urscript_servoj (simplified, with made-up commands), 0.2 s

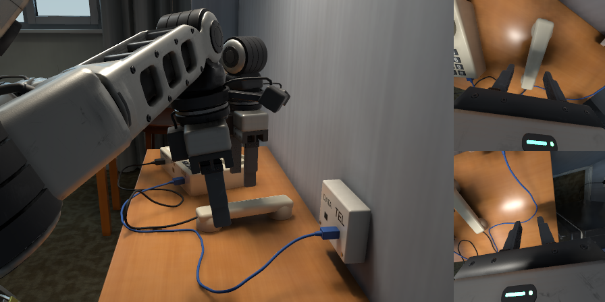R joints 120 61 -95 115 -76 99 65, 395 -261 126, 15 -3 -99, -19 -98 0, 33. L joints 103 -5 -86 54 99 -99 64, 492 -63 92, 0 0 -100, 5 -100 0, 60. Torso joints 308. Base. Camera 273 -698 347, 27 91 -30, 96 -28 0
right: servoj([2.0871, 1.0721, -1.6533, 2.0086, -1.3318, 1.7340, 1.1347])
right: rq_move(179)
left: servoj([1.8012, -0.0932, -1.5093, 0.9501, 1.7322, -1.7352, 1.1108])
left: rq_move(116)
set_torso([0.308])
set_base([0.000, 0.000, 0.0000])

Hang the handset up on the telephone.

right: servoj([2.0920, 1.0846, -1.6340, 2.0048, -1.2076, 1.8066, 1.1484])
left: servoj([1.7978, -0.1302, -1.5103, 0.8953, 1.7234, -1.7296, 1.0917])
set_base([0.000, 0.000, 0.0004])
